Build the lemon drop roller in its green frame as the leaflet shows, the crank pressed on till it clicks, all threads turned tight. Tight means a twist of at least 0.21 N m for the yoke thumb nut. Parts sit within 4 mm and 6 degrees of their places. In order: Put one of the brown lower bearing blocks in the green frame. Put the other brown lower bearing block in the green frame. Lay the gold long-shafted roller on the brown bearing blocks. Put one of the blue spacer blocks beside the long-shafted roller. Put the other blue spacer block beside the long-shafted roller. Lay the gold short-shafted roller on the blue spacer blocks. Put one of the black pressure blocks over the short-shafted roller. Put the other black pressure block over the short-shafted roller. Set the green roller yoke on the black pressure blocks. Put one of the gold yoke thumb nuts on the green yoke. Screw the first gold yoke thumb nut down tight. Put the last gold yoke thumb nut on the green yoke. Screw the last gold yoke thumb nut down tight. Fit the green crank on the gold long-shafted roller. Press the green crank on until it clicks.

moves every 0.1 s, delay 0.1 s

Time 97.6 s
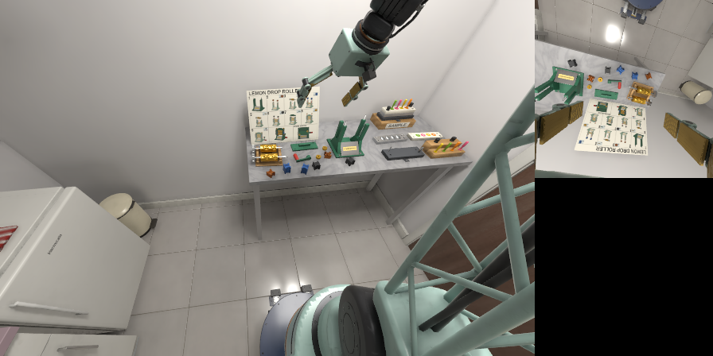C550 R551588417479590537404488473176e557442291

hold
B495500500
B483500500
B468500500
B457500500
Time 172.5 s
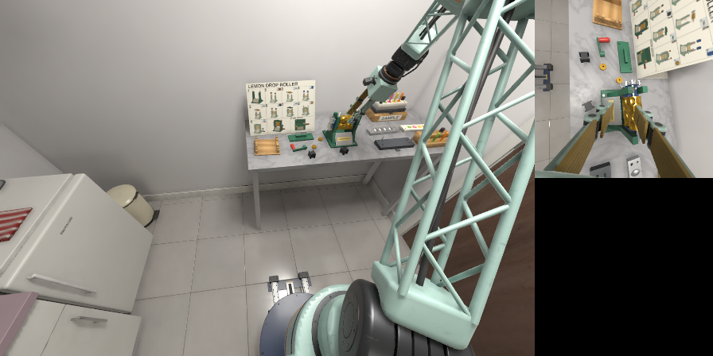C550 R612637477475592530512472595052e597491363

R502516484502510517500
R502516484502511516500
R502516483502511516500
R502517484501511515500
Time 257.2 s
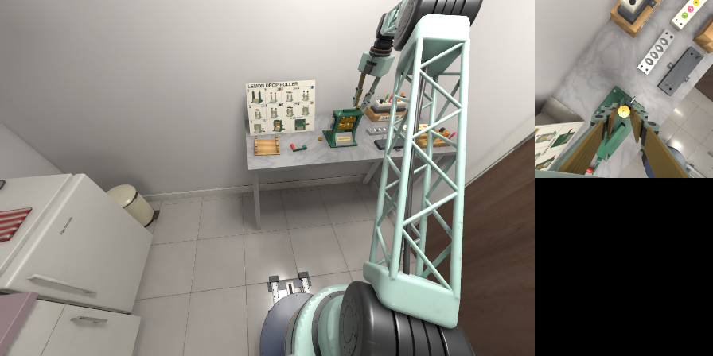C550 R627629499500600500561500421037e593523387

R484471487
R473479478498502501500
R464492471496502501500
R460501468496502501500
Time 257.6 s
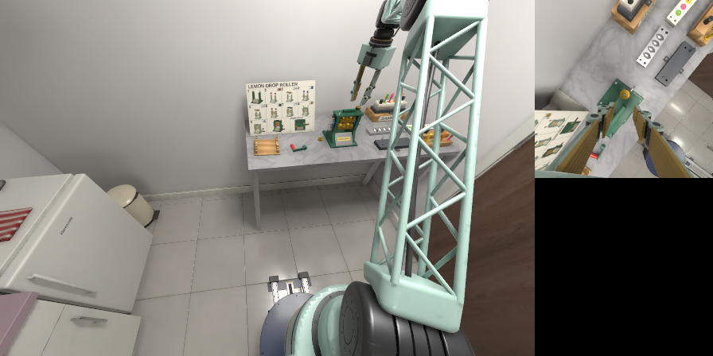C550 R616621490500600499559499419046e587509380

R459500466496502501500
R459499467496502501500
R459501469496502501500
R459506470496502501500
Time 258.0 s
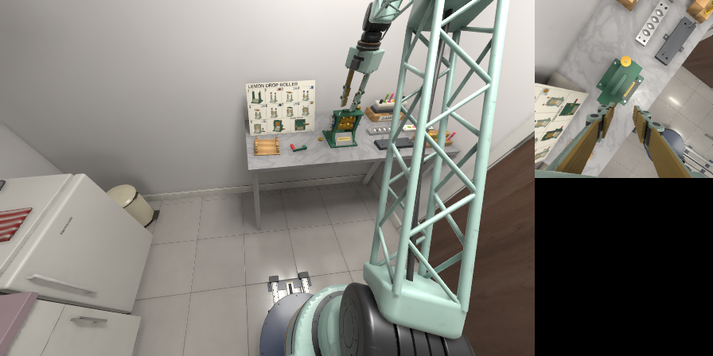C550 R599621476500600495557496418046e577494372

R460513475497503501500
R466527487498503501500
R473539498498504500500
R484547510499505500500
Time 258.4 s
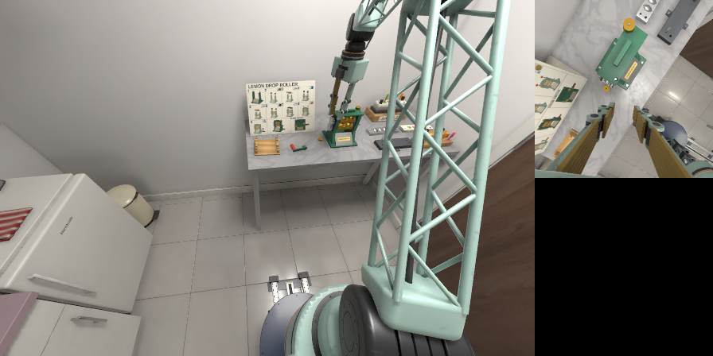C549 R584632469500600493553494415046e569492371

R492547518501505500500
R498546522502505500500
R499546524503506500500
R499545524504506500500
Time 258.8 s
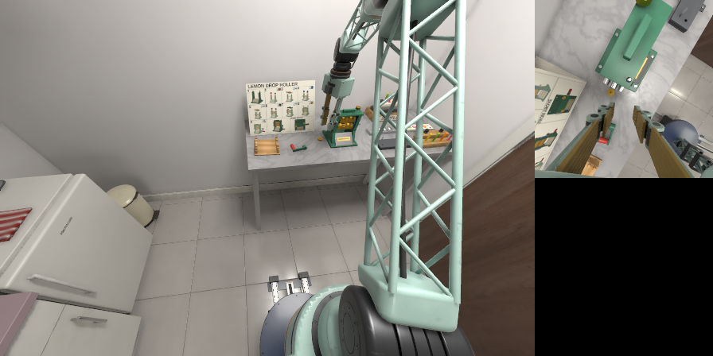C550 R581649476500600494546494412046e569503380

R500542522505505500500
R500535519505504500500
R500528515504503500500
R500518510
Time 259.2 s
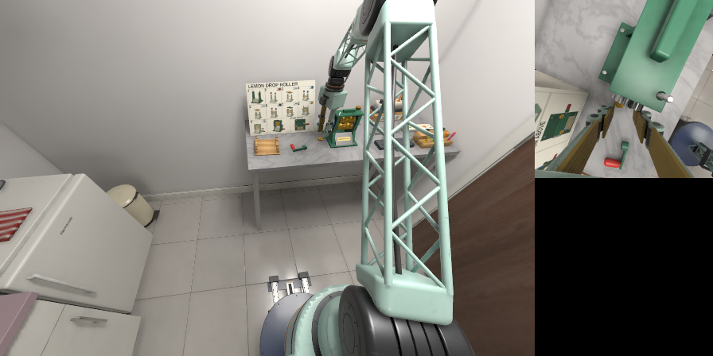C550 R581668485500600497539498408046e569518390

R500510507503501500500
R500504503
hold
hold
